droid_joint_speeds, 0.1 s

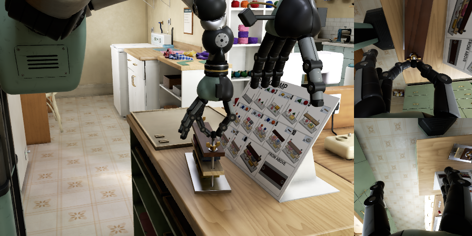R joints 150 56 -139 113 -83 29 46, 455 -372 342, 0 0 -100, 0 100 0, 126, tips 0 -75 145, 23 74 147, 0 74 147, -23 74 147. L joints 108 -5 -111 94 -67 17 -4, 442 -88 173, -2 1 -100, 97 -22 -2, 10, tips 0 16 145, 23 -80 144, 0 -11 147, -23 -79 145. Torso joints 813. Base. Camera 96 -875 461, 29 91 -28, 95 -30 0

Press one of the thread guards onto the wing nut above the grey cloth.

[0.00, 0.00, 0.00, 0.00, 0.00, 0.00, 0.00, 0.00, 0.000, 0.000, 0.000, 0.000, 0.000, 0.000, 0.000, 0.000, 0.000, 0.000, 0.000, 0.000, -0.01, -0.01, 0.00, -0.01, 0.00, 0.00, 0.00, 1.00, 0.000, 0.000, 0.000, 0.000, 0.000, 0.000, 0.000, 0.000, 0.000, 0.000, 0.000, 0.000, 0.000, 0.000, 0.000, 0.00]
